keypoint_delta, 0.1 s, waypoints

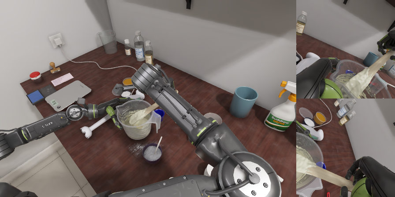R 23 461 455, 27 96 -2, 9 -1 100, 8, tips 17 31 107, 18 62 108, 7 46 63, -10 43 56, -22 42 51. L -125 557 485, 84 38 -39, -46 13 -88, 96, tips 15 21 118, 21 -117 118, 4 -114 121, -13 -109 120, -29 -107 100. Camera 648, -6 69 72, 100 8 0

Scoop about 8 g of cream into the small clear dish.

R555488495446509513444509498t500506495i501493497m500499501r500500500l500500500 L500499499501502501500502502t500498501i500504502m500500500r500499500
